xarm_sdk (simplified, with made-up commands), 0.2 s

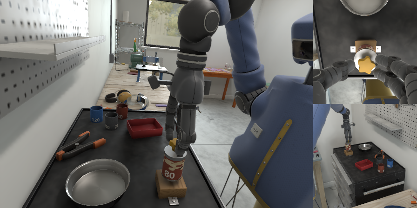R 560 175 153, 0 0 -100, -5 -100 0, 37, tips 0 -30 177, 15 29 178, -15 29 178. Camera 685 534 385, -16 -92 -36, -99 13 10
arm.set_servo_cartesian([559.8, 175.3, 153.4, -179.8, 0.2, -3.1])
arm.set_gripper_position(205)
arm.move_thumb(0.0, -30.3, 176.7)
arm.move_index(15.2, 29.3, 178.1)
arm.move_middle(-15.2, 28.8, 177.9)

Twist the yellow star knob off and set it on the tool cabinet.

arm.set_servo_cartesian([561.4, 175.0, 152.7, -179.7, 0.2, -29.6])
arm.set_gripper_position(206)
arm.move_thumb(0.0, -30.5, 176.8)
arm.move_index(15.2, 29.4, 177.5)
arm.move_middle(-15.2, 29.6, 178.2)
